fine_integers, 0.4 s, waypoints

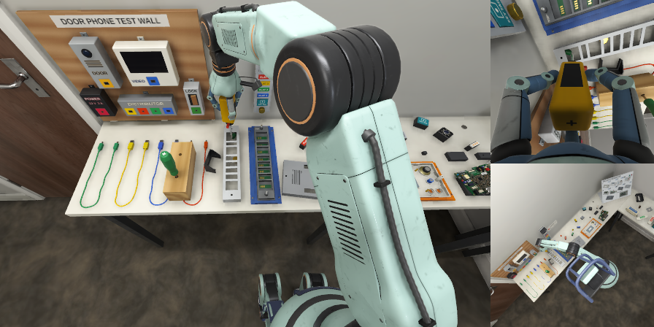R 561 259 172, 5 1 -100, -72 70 -3, 40, tips 0 -30 145, 26 14 145, -22 12 146. Base. Camera 43 209 682, 52 -1 -85, -1 -100 0
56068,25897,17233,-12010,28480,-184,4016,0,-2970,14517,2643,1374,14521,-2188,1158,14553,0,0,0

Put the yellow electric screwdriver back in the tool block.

55028,26757,22270,-11953,28505,-188,2506,100,37,12943,-467,-1526,12017,-509,81,13706,-1,-4,0
